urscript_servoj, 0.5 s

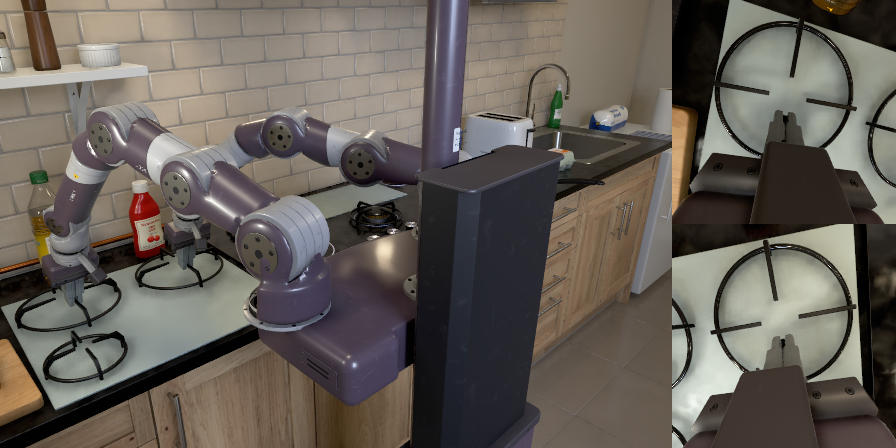R joints -31 77 -15 63 -18 37 43, 616 97 961, 36 0 -93, 1 -100 1, 6. L joints 18 66 -9 81 15 21 -27, 625 354 961, 37 2 -93, 7 -100 0, 6. Torso joints 803. Base. Camera -492 580 1523, 70 -61 -38, -66 -75 -2
servoj([-0.5434, 1.3474, -0.2533, 1.1069, -0.3204, 0.6449, 0.7572]) # right
rq_move(239) # right
servoj([0.3185, 1.1452, -0.1499, 1.4148, 0.2637, 0.3692, -0.4789]) # left
rq_move(239) # left
set_torso([0.803])
set_base([0.000, 0.000, 0.0000])

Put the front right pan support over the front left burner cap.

servoj([-0.4591, 1.0839, -0.2212, 1.4037, -0.3083, 0.5493, 0.6633]) # right
rq_move(255) # right
servoj([0.2476, 0.9138, -0.1308, 1.6322, 0.1976, 0.3409, -0.3488]) # left
rq_move(255) # left
set_base([0.000, 0.000, 0.0001])
